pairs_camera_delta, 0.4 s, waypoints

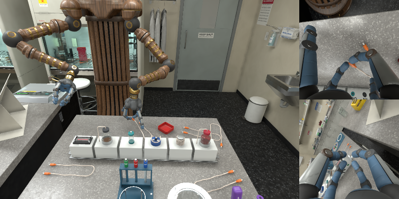R -591 15 1172, -8 82 -56, 23 56 79, 30, tips 0 -25 179, 25 0 179, 0 25 179, -24 0 179. L -130 143 1326, -11 88 46, 77 -21 60, 6, tips 0 13 162, 129 0 171, 0 -13 162, -129 0 170. Base. Camera 812, 2 -88 -47

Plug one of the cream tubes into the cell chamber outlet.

R: position x=+0 y=+0 z=+0 grip=+1 thumb thumb_x=+0 thumb_y=+1 thumb_z=+0 index index_x=+0 index_y=+0 index_z=+0 middle middle_x=+0 middle_y=+0 middle_z=+0 ring ring_x=+0 ring_y=+0 ring_z=+0 | L: position x=-3 y=-17 z=-13 rotation rx=+1.9 ry=-16.9 rz=+0.6 grip=-6 thumb thumb_x=+0 thumb_y=-7 thumb_z=-7 index index_x=-6 index_y=+0 index_z=+4 middle middle_x=+0 middle_y=+13 middle_z=-9 ring ring_x=+9 ring_y=+0 ring_z=+5 | base forward=+0 left=+0 turn_left=+0.0
